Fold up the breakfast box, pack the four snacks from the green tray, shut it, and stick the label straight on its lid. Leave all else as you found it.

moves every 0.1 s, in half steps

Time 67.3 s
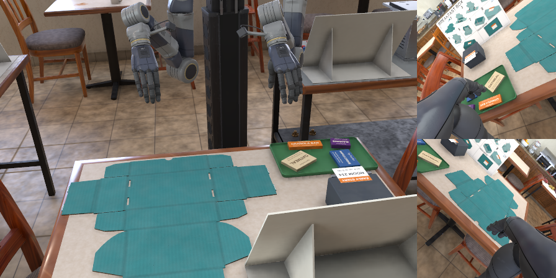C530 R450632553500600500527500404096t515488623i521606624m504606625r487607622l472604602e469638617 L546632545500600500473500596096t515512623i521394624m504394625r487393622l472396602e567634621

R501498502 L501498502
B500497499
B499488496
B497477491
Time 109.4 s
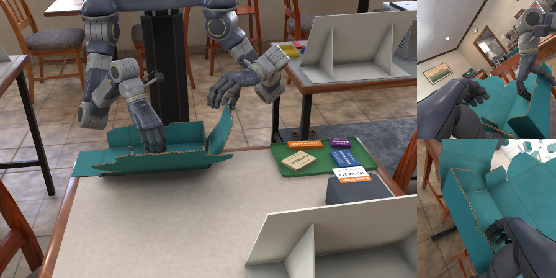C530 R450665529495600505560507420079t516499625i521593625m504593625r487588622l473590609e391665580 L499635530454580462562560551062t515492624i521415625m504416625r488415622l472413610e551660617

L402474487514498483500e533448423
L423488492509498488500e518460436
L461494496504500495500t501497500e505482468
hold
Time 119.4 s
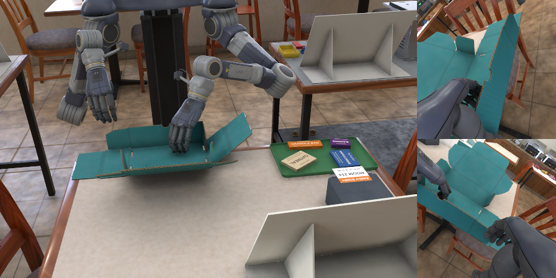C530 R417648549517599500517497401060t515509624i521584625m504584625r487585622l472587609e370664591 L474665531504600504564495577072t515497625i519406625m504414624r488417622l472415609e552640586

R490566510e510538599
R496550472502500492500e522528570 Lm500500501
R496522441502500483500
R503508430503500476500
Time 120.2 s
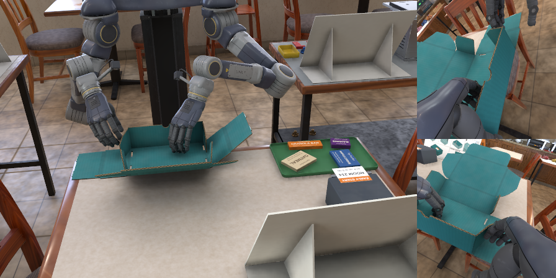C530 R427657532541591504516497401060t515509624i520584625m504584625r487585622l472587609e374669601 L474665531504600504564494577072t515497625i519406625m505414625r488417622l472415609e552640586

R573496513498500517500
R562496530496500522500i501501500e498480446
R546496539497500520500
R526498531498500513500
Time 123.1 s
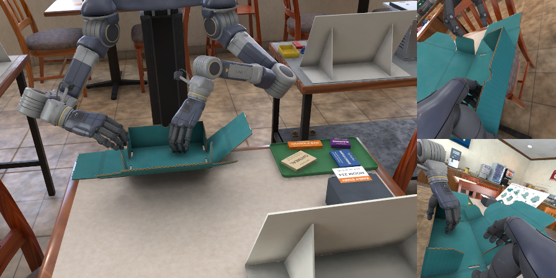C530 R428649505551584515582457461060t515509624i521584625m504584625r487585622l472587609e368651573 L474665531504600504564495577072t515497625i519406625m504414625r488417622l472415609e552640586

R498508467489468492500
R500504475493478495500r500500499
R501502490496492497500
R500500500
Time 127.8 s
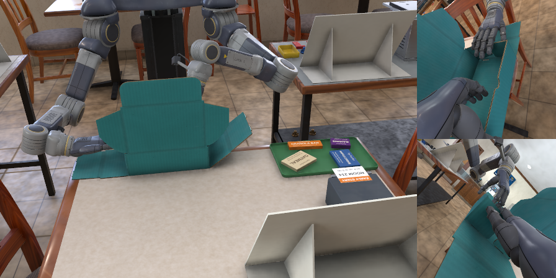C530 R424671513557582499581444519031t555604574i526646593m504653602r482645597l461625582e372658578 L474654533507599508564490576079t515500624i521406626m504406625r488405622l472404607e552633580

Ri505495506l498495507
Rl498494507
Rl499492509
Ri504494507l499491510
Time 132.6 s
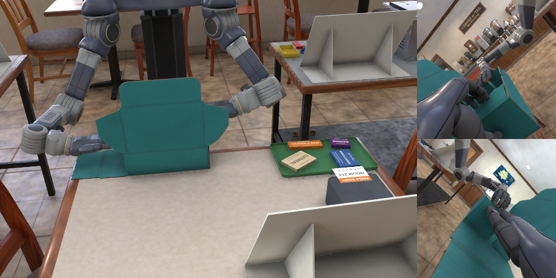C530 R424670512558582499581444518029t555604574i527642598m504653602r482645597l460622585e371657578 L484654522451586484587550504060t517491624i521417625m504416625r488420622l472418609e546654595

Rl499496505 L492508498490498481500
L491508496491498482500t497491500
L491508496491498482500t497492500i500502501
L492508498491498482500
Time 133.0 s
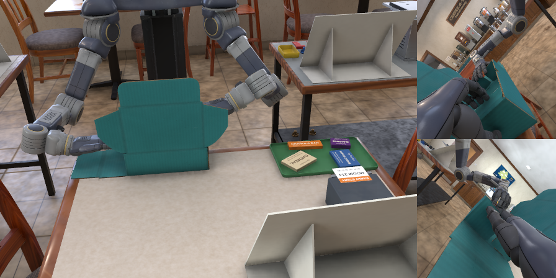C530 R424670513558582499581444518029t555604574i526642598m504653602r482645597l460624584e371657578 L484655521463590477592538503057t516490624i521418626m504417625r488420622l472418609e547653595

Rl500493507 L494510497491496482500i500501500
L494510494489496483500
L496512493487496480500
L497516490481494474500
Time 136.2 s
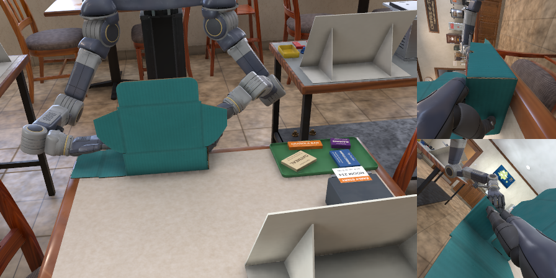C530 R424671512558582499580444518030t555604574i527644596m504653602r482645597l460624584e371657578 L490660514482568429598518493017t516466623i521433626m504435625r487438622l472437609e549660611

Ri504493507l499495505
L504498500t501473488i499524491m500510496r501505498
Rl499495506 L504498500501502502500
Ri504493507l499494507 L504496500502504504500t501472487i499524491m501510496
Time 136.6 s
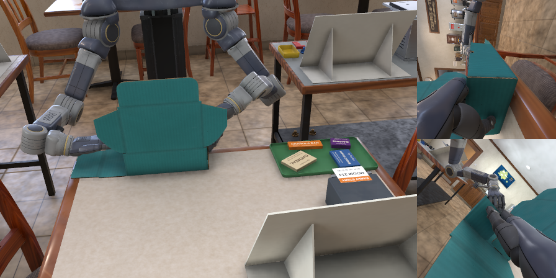C530 R424671512558582499580444518029t555604574i527643597m504653602r482645597l460624583e371657578 L490660514481569430598519492014t516465623i522435625m504437624r488439621l472437609e549660611

L504494500501504506500t502469486i498525491m501511496l500502500
Ri504493507l499494507
Rl499493507
Li501520491m500509496l501503500
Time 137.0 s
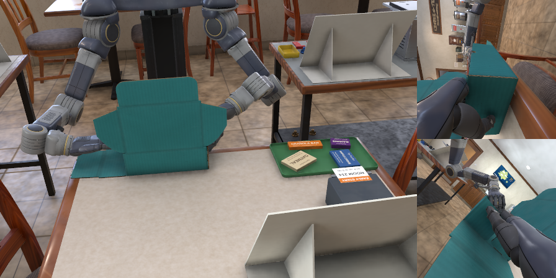C530 R424670512558582499580444519029t555604574i527642598m504653602r482645597l460624584e371657578 L490660514479569431598520491008t516464623i519440625m504440624r488440621l472438609e549659610

Rl499493507
hold
Ri504494506l499493506 Lt500470485i498517492l501503499
hold
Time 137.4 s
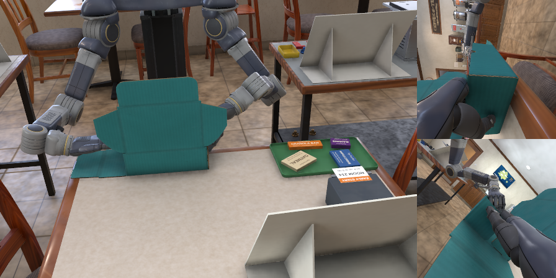C530 R424671512558582499580444518029t555604574i527642598m504653602r482645597l460622586e371657578 L490660514480569431598520491007t516463623i522442624m504441623r488440621l472439609e549659610

Rl499494506 L501496502499502503500
Ri503495506 L501494502499504503500
L501492502497504504500
Ri503495506l499494507
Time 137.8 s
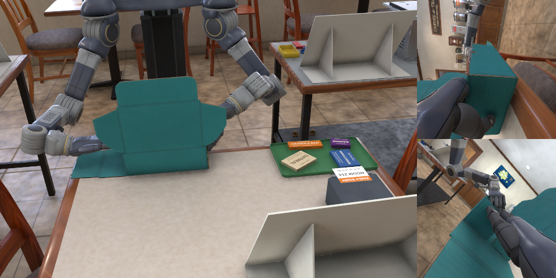C530 R424671512558582499580443518030t555604574i527644596m504653602r482645597l460622585e371657578 L490660514479569431597520490007t516463623i521442624m504441623r488440621l472439609e549659610

Ri504495506l499494506
Rl499494506
Ri504495506l499494506 Li500515494
Ri504493508
hold
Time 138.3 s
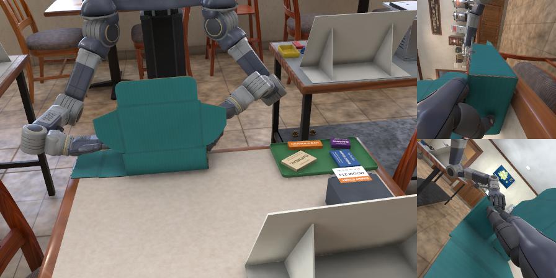C530 R424670512558582499580443518031t555604574i527646594m504653602r482645597l460622586e371657578 L490660514479569431598520491007t516463623i522442624m504441623r488440621l472439609e549659610

Ri504491509
Ri504491509 L501494502
Rl500495505
Ri504494506
L501494502
Lt499471486
hold
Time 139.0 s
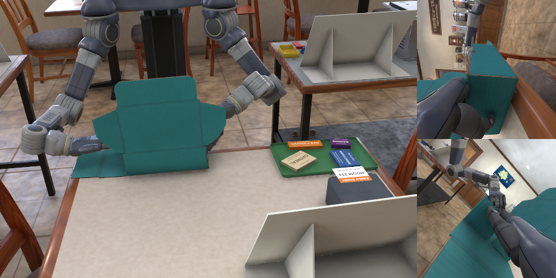C530 R424671512558582499580444518029t555604574i527642598m504653602r482645597l460622585e371657578 L490659514479569431598520491007t516463623i522442624m504441623r488440621l472438609e549659610

Rl499495505
hold
hold
Ri504495505 L502494504
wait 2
Ri504495506
hold
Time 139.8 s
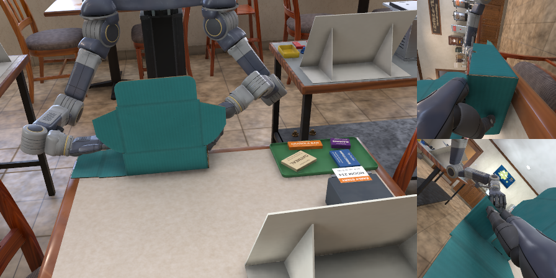C530 R424671512558582499580444519030t555604574i527643597m504653602r482645597l460623585e371657578 L490659514479569431598520491006t516463623i522443624m504441623r488440621l472438609e549659610

Rl499495506
Ri504494507
hold
Rl500495506
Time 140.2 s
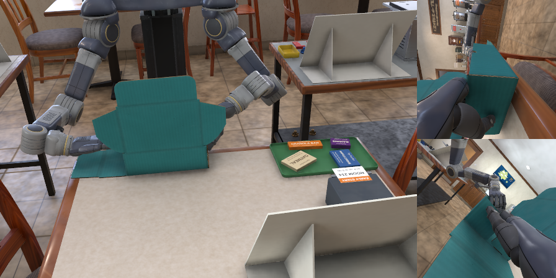C530 R424671512558582499580443518031t555604574i527645595m504653602r482645597l460624584e371657578 L490659514479569431598520491006t516463623i522443624m504441623r488440621l472438609e549659610

Ri504494506l499494506
Rl499493507 L500496500499502503500t497475489i498510496m501505497r500502500l501504499
Ri504494506l499492508 L496502493497498495500t496483493i498506497m500503498r500501500
Ri504494507l499494506 L491508487495492487500t495488496i499503499m500502499l501503499
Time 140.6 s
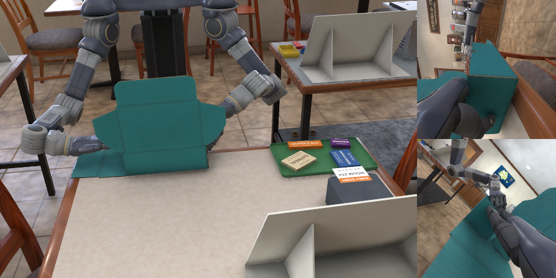C530 R424671512558582499580444519030t555604574i527643597m504653602r482645597l460623585e371657578 L490659513482570430598517492006t516463623i521442624m505441623r488440621l472438609e550658609

L487512484496490484500t495492497i499502499m500501499
L485516485496490484500t496494498i500501500m500501500
Ri504494507 L489520492t498495498m500499500r499500500l501500500
L493522499t500496499i500499500l500499501
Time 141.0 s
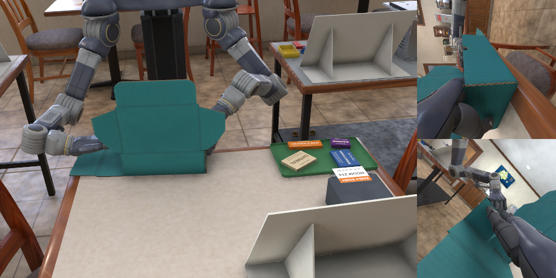C530 R424670513558582499580444518030t555604574i527645596m504653602r482645597l460622586e371657578 L489662511494569428600507499008t512465623i521442624m504441623r488441621l473441608e550657606

Ri505494506 L494530501t501496499
Ri505493508l500495505 L496538500t504495499m500498502
Ri505493507 L495540498t504495499
Ri505493507l500496505 L495542498t504496499
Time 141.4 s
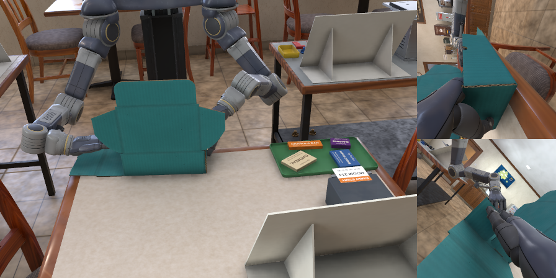C530 R424670513557582499581444518031t555604574i526645595m504653602r482645597l460622586e371657578 L489663511494571430600508500011t512466623i521441624m504439625r487440621l473440609e549657606

Ri505493507
Ri505493507
Rl500496504 L495538496489502497500
Rl500495505
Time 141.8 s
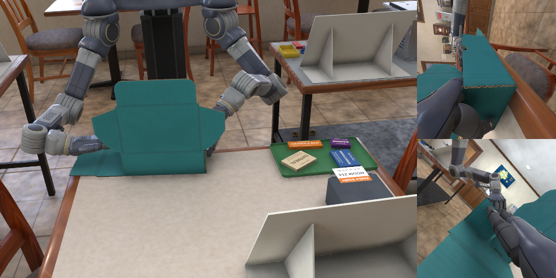C530 R424670513557582499581444518029t555604574i526643597m504653602r482645597l460624585e371657578 L489663511494572431600508500012t512467624i521441624m504438625r487440621l473440609e550657605

hold
Ri506494506l499495505
hold
hold
hold
hold
Ri506495505
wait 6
Ri505495505
Rl498496504 Lt503495499
hold
Ri505495506
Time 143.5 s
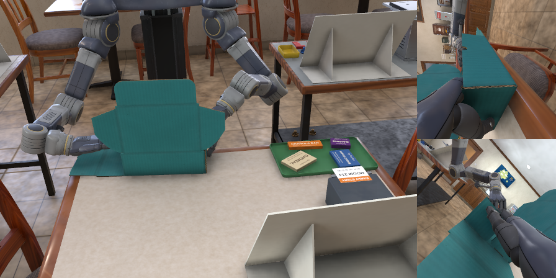C530 R424671513557582499581444518029t555604574i527643597m504653602r482645597l460623585e371657578 L489663511494572431600508500012t512467624i521441624m504438625r487440621l473440609e549657605

hold
Ri505495506
Rl499496504 L498538496
hold
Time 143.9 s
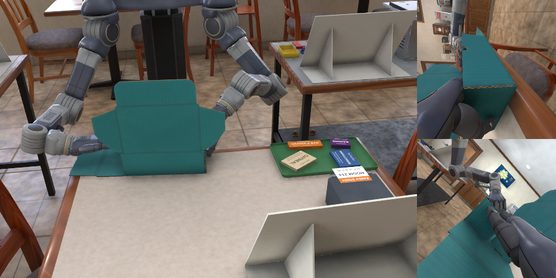C530 R424670513557582499581444518031t555604574i527645595m504653602r482645597l460622585e371657578 L489663511494572431600508500012t512467624i521441624m504438625r487440621l473440609e549657605

hold
Ri505493508
Rl500496505
Ri504492508
Ri504491509l500497504
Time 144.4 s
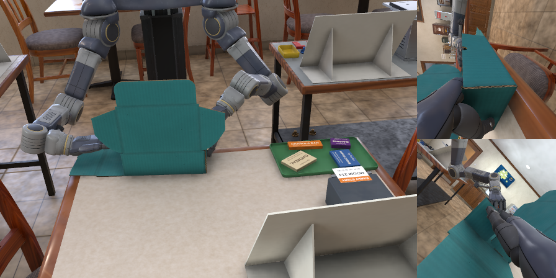C530 R424670513557582499581444518030t555604574i527644597m504653602r482645597l460623585e371657578 L489663511494572431600508500012t512467624i521441624m504438625r487440621l473440609e550657605

Lt503494499m500501500l500501500
hold
hold
Rl500495505
hold
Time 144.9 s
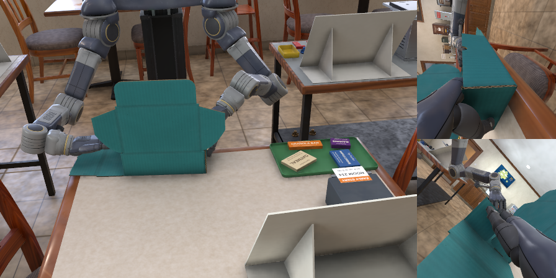C530 R424670513557582499581444518029t555604574i527642598m504653602r482645597l460624584e371657578 L489663511495572431600508500011t512467624i521441624m504439625r487440621l473441609e550657605

hold
hold
hold
Ri504495505
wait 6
Ri504496505
hold
Ri504496505
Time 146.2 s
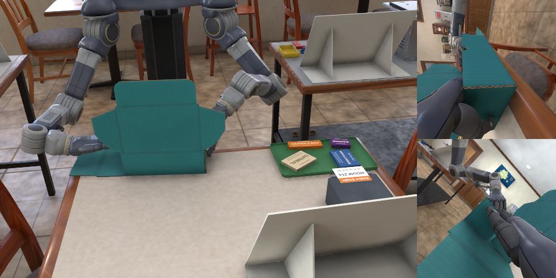C530 R424671513557582499581444518030t555604574i527644596m504653602r482645597l460623585e371657578 L489663511495572431600508500011t512467624i521441624m504439625r487440621l473441609e550657605

hold
Ri505495506
hold
Ri504493507
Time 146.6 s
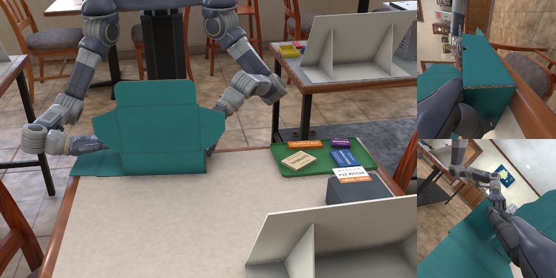C530 R424670513557582499581444518031t555604574i527646594m504653602r482645597l460623585e371657578 L489663511495572431600508500011t512467624i521441624m504439625r487440621l473441609e550657605

hold
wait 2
Ri504495506
Rl499496505
hold
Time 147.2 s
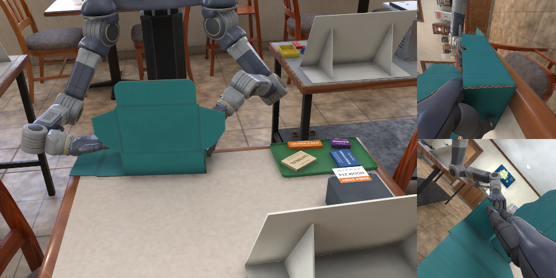C530 R424671513557582499581444518030t555604574i527644596m504653602r482645597l460623585e371657578 L489663511495572431600508500011t512467624i521441624m504439625r487440621l473441609e550657605

hold
Ri505494506
Rl500495506
hold
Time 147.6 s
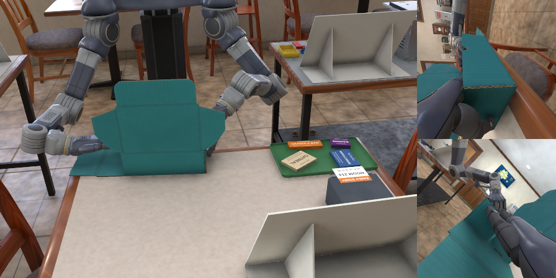C530 R424670513557582499581444518030t555604574i527643597m504653602r482645597l460624584e371657578 L489663511495572431600508500011t512467624i521441624m504439625r487440621l473441609e550657605

Rl500494506
Rl500492508
Rl499493507 L498530496t503497499i500499501m500498500r500498501l500498500
Rl499496504 L496518497t503503500i500494501m500495500r500494501l499493500e494512519
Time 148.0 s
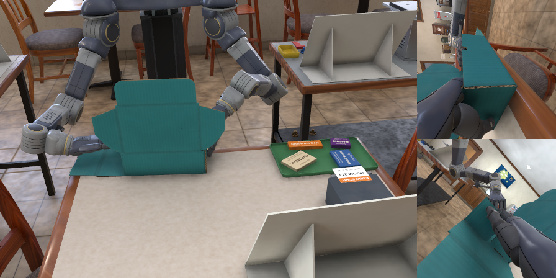C530 R424670513557582499581444518030t555604574i527643597m504653602r482645597l460622586e371657578 L489663511495572431600507500013t513467624i521440625m504438625r487439621l473440609e550657605

L498508496488506499500t503509500i500490501m500491500r500490501l500492500
L500502496488508499500t502509501i500490501r500491500l501492500
L501500497491508500500t501508500l500492500
Ri504495506 L503500496494506501500t500504500
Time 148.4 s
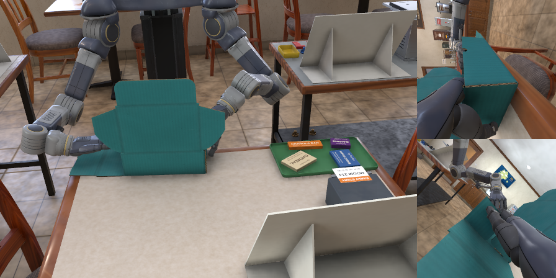C530 R424671513557582499581444519030t555604574i527644596m504653602r482645597l460623585e371657578 L488662511491571430600507495031t515476624i521430626m504430625r487430622l473429610e551656605

L503500496494504501500t500501500
hold
hold
Ri503493508
L502504499500502500500t500501500i500499499m500498500r500498500l500499500
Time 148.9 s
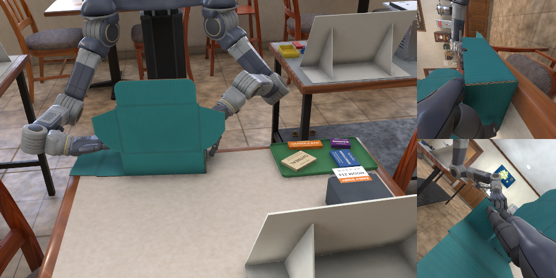C530 R424671513557582499581444518031t555604574i527645595m504653602r482645597l460623585e371657578 L488661510490569428600507494032t515477624i521429626m504430625r487430622l472427610e551656605

Ri503492508 L500502496511500499500t500510500i500491499m500490500r500490500l501491500
L497500490522500499500t500511500i500489500m500489500r500489500
L494496494530498497500l500492500
L496490502535496493500l500496499
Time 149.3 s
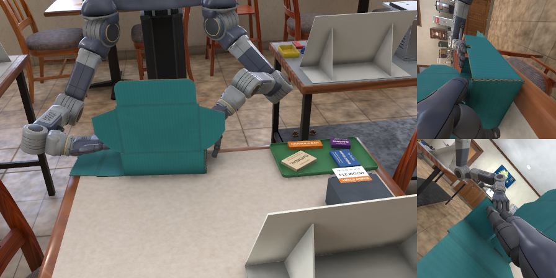C530 R424671512557582499581444519029t555604574i527642598m504653602r482645597l460623585e371657578 L488661509492579439600506495052t515486624i521419625m504420625r487419622l473418610e552650598

Ri504494506 L496492509535494493500
L498496513534492495500l500499500
L499500514534492495500
Ri504494506 L497502515533494494500
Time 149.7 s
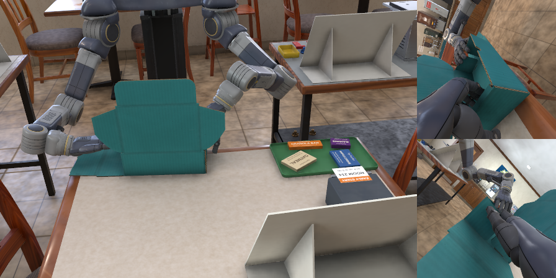C530 R424671513557582499581444519029t555604574i527642598m504653602r482645597l460623585e371657578 L488661512499592461600502502054t515488624i521419626m504419625r487418622l472416609e553642588

R502508504 L496502514531494495500e498466467
R500492504l498495505 L496502514531492495500
R492468507 L497502515533492494500
R482446512l499497503 L497502515533494494500
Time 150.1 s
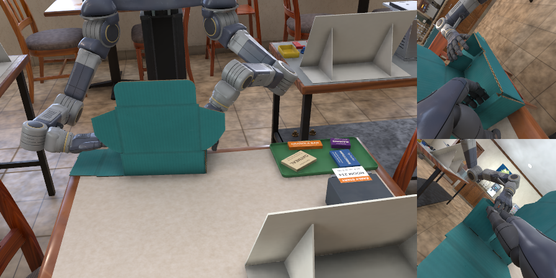C530 R424668513556583500582445518027t555604574i530637603m504653602r482645597l459619589e370657578 L487662516505599485600496507054t515488624i521419626m504419625r487418622l472416609e552635582

R473432517i499503498l501502498 L496506514526494497500
R472432520i497506494l501504496 L493518513517496498500
R483452514i497506494l501504496 L492526511510498497500
R494480506 L491530509
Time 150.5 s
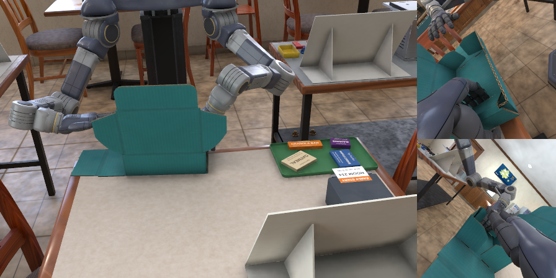C530 R418655516555584499582446518029t555604574i528642599m504653602r482645597l460622586e367655578 L486665519507600500599493509054t515488624i521418626m504419625r487418622l472416609e549634579

Ri499502498 L494522506
Li501498500
hold
L500520504i501496501
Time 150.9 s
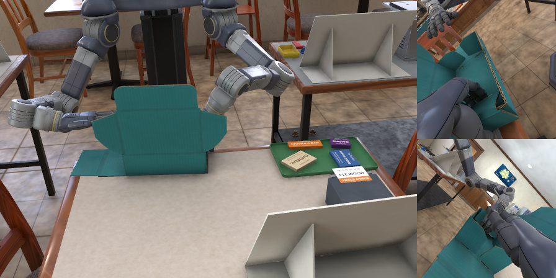C530 R418654516555584500582446518030t555604574i527644596m504653602r482645597l460623586e367654578 L485665519506600500599494509053t515488624i520421625m504419625r487418622l472416609e549635579

L500520504
Rt506497502i499497503m500499501 Lt500499500i502495501m499499501l500500499
Rt521476515i497488513m500491509r501497504
Rt520446534i496475522m500476518r502487512l503496505 Li502494501m499498501
Rt493419545i495467523m500469518r504476519l506491510 Li502493501
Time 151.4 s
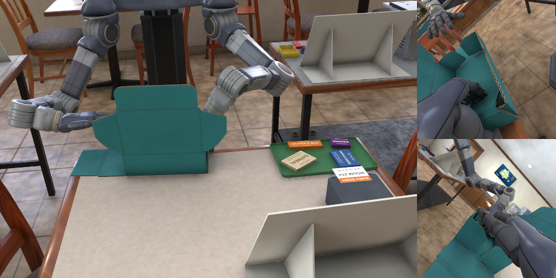C530 R418654516555584500582446518035t568593581i525638604m504649607r482644599l460623586e367654577 L485665519505600500599495510053t515488624i520422625m504419625r487418622l472416609e549635579

Rt448408537i497475515m500469514r504475516l510484515 Ll500501500
Rt446432519i498485507m499478507r503479511l508489510 Li502492501
Rt461461503m500484504r502484507 Lt500499500l501502501
Rt486484496r501490504l503495503 Li502491501l500501501
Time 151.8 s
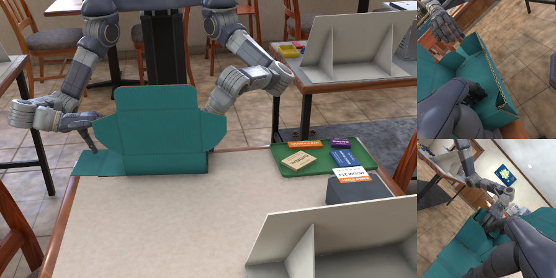C530 R418654516555584500582446518096t528497626i521608623m504613625r487615618l470608599e367654577 L485665519505600500599495510053t515488624i521421625m504419625r487418622l472416608e549635579

Rt491494498i500499501l502497502 Li503491501
Rm500499500 Li503490500m500498501
Rr500499500
Li503489500
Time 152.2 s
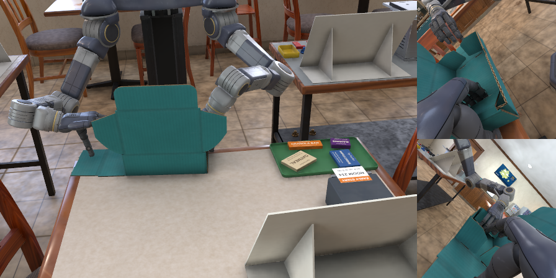C530 R418654516555584500582446518096t516488623i521606624m504606626r487607621l472603603e367654577 L485665519505600500599495510054t515488624i522420625m504419625r487418622l473416609e549635579

Rt508505502i500504499m500501500 Lt500498501i502490501m500498501
Rt538528500i502514493m500510498r500505499l499503499 Li501491501
Rt558559486i504528483m500523495r498517493l496506496
Rt550584466i505533476m500534487r497526487l493512491 Lt500499500
